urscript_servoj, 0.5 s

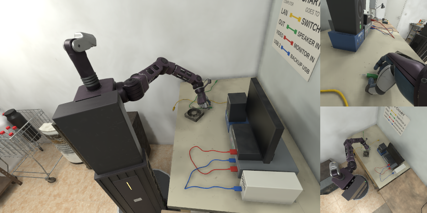R joints 87 33 130 74 20 54 -23, 154 -600 891, -28 -45 -85, -85 52 1, 15, tips 14 20 91, 14 59 92, 6 37 62, -9 34 55, -18 33 50. Torso joints 709. Base. Camera -642 -239 1632, 79 -4 -62, -19 -97 -18
servoj([1.5230, 0.5780, 2.2643, 1.2834, 0.3464, 0.9454, -0.4099])
rq_move(206)
set_thumb([0.014, 0.020, 0.091])
set_index([0.014, 0.059, 0.092])
set_middle([0.006, 0.037, 0.062])
set_ring([-0.009, 0.034, 0.055])
set_little([-0.018, 0.033, 0.050])
set_torso([0.709])
set_base([0.000, 0.000, 0.0000])

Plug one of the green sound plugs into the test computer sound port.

servoj([1.4866, 0.5974, 2.2864, 1.2453, 0.3537, 0.9448, -0.4037])
rq_move(207)
set_little([-0.018, 0.034, 0.051])
set_base([0.000, 0.000, -0.0006])
